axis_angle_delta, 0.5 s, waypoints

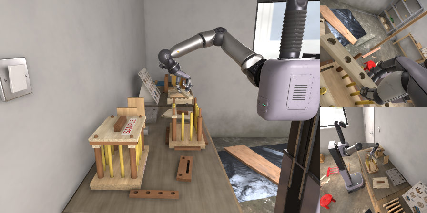R 398 -295 258, 0 -1 -100, -96 -28 0, 20, tips 13 23 104, 19 55 105, 5 55 105, -8 36 47. Base. Camera 472 759 483, 4 -96 -28, -100 -4 -2

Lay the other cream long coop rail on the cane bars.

position: -7.1 3.0 -2.8; rotation: 0.02 0.00 -1.00 17.2; gripper: 0.5; thumb: 0.0 1.0 -0.2; index: -0.1 -0.5 -0.1; middle: 0.0 -0.6 -0.2; ring: 0.0 0.0 0.0
base: 0.0 0.0 0.0
